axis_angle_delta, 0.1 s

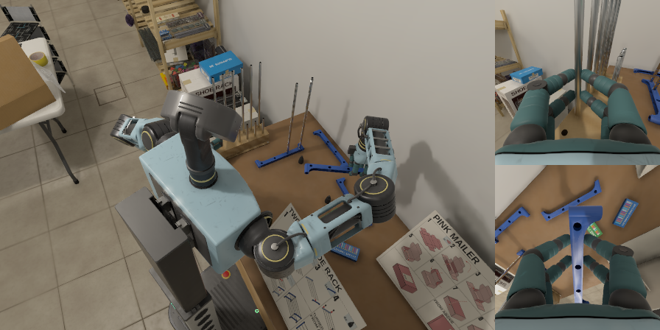R 587 -137 269, -1 0 -100, -75 -66 0, 14, tips 19 -15 131, 19 15 131, -19 15 131, -19 -15 131. L 401 441 120, 97 26 0, 26 -97 1, 4, tips 18 11 131, 19 -9 131, -19 -9 131, -19 11 130. Base. Camera -171 -421 1273, 39 45 -81, 75 -66 -1

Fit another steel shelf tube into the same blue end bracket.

right position: 0.0 0.0 0.0; gripper: 0.0; thumb: 0.0 0.5 -0.2; index: 0.0 -0.9 -0.3; middle: 0.0 -0.7 -0.2; ring: 0.0 0.9 -0.3
left position: 0.0 -0.1 1.1; rotation: -0.95 0.30 -0.02 0.1; gripper: 0.0; thumb: 0.0 -1.2 -0.5; index: 0.0 2.0 -1.1; middle: 0.0 2.0 -1.1; ring: 0.0 -1.7 -0.9
base: 0.0 0.0 0.0
